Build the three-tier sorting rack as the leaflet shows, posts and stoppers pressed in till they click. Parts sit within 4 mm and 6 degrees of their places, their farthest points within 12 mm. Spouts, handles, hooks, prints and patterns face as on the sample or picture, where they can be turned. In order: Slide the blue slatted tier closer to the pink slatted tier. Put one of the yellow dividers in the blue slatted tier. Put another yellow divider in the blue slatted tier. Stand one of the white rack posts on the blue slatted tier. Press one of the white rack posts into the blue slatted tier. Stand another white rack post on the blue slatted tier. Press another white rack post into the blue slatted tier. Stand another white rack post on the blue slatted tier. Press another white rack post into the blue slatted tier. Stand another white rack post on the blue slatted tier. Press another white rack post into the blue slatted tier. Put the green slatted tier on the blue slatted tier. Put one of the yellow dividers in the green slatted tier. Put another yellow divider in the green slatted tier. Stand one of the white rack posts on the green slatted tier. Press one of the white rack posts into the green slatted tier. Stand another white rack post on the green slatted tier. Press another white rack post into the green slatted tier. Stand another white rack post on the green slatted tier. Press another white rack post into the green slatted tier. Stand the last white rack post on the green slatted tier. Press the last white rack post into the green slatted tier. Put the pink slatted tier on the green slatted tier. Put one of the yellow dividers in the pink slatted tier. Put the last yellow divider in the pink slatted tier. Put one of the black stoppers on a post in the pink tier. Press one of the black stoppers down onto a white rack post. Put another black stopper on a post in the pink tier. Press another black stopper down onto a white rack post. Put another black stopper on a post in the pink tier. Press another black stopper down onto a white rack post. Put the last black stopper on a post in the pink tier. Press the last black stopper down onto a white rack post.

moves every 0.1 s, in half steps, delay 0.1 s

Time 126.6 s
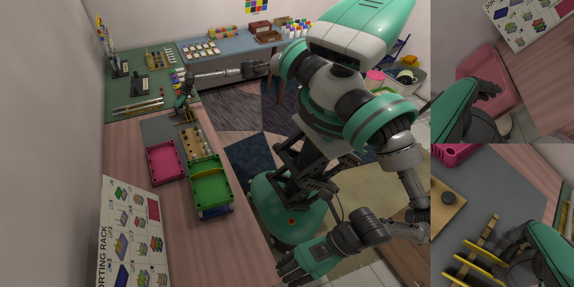C549 R444715498521598507408522466010t515534624i524560626m507559625r490540566l478539559e538657517 L549666288500600500594500534096t515512623i521394624m504394625r487393622l472396602e645658308

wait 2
R500500500t500504500i500493499m500495500
R500502500
Rt500504500i499494500m500495500
Rt500504500i499496500m500495500
Rt500503499i499499499m499499499
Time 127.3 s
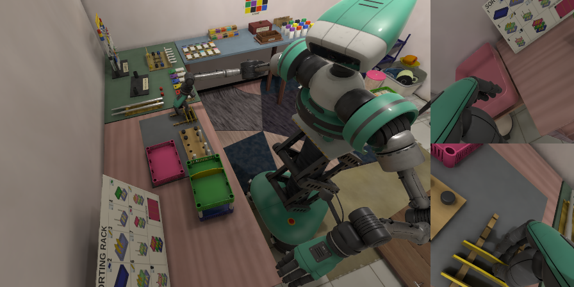C549 R444715498521598507408522466002t515537624i524554626m507555626r490540566l478539559e538657517 L549666288500600500594500534096t515512623i521394624m504394625r487393622l472396602e645658308

R502502501t501507497i499498498m499497498r500500498l501500498
Rt501510496i499497498m499497497r500500497
Rm500496498r500500497l501500497
Ri499495499m500495498r500500497
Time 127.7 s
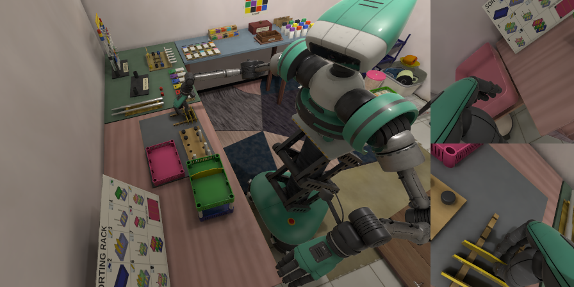C549 R444715498521598507408522466000t515539624i523554625m506554625r490540564l479539558e538657517 L549666288500600500594500534096t515512623i521394624m504394625r487393622l472396602e645658308

Rr500500497l501500498
Ri499495498r500500497l501500498
R500500500r500500497l500500498
R500492500
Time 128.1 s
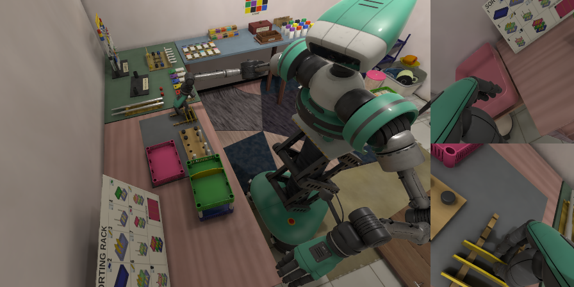C549 R444715498521598507408522466000t515539624i523553625m506554625r490540561l479539555e538657517 L549666288500600500594500534096t515512623i521394624m504394625r487393622l472396602e645658308

R500480500r500501497l500500498
R501454498
R504426495500498500500
R509412473499490502500r499501499l500501499
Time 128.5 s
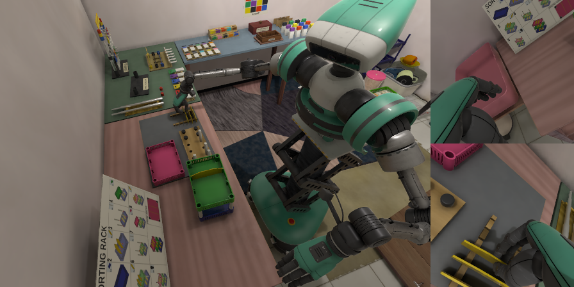C549 R444711498521598507408522467000t515539624i524553625m506553625r490541558l479539553e538656518 L549666288500600500594500534096t515512623i521394624m504394625r487393622l472396602e645658308

R520420439499480504500
R527432412499474504500
R531442401496470505500t500507498r500501499l500501499
R533446397496468505500
